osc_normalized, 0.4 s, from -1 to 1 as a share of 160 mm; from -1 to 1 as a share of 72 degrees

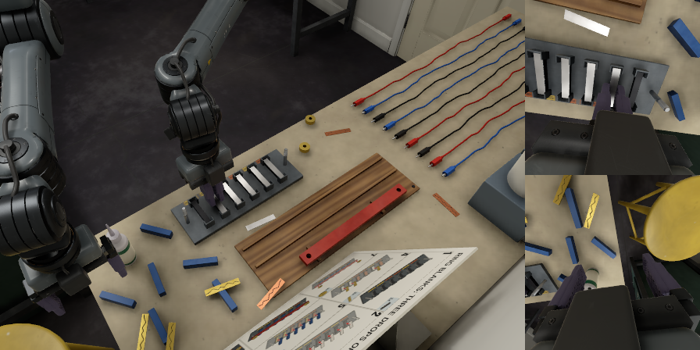R 407 -312 103, 0 0 -100, 15 -99 0, 94. L 299 -52 39, 14 2 -99, 15 -99 0, 11. Base. Camera 747 -177 710, -53 28 -80, 47 88 0

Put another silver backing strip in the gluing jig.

[-0.001, -0.001, -0.002, 0.000, 0.000, 0.000, -0.15, 0.001, -0.003, -0.021, 0.000, 0.000, 0.000, 0.45, 0.000, 0.000, 0.000]
